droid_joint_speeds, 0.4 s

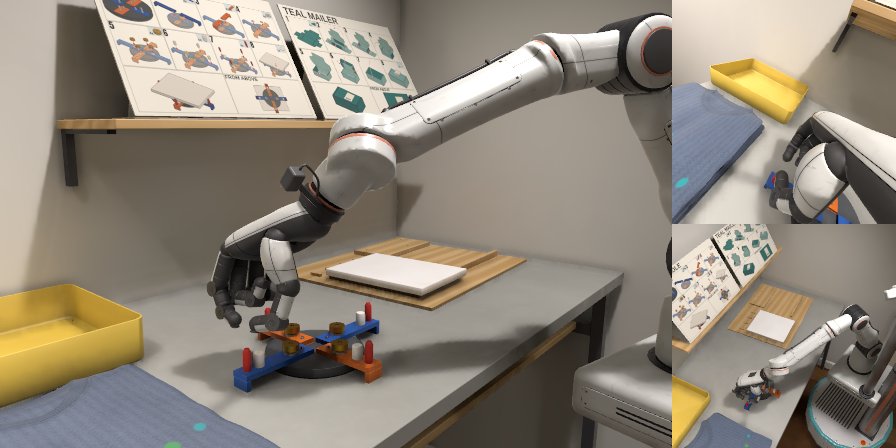R joints -67 26 88 -43 41 64, 380 664 81, -9 24 -97, 94 34 0, 9, tips 25 46 154, 25 88 156, 9 64 102, -14 56 92, -31 56 84. Torso joints 368. Base. Camera -278 972 358, 81 -56 -18, -57 -82 0

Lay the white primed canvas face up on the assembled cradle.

[0.00, -0.01, 0.00, 0.01, 0.01, -0.01, 0.94, 0.000, -0.001, 0.003, 0.000, 0.004, 0.004, 0.000, -0.004, 0.008, 0.000, 0.001, 0.003, 0.002, -0.001, 0.003, 0.000, 0.000, 0.000, 0.000]
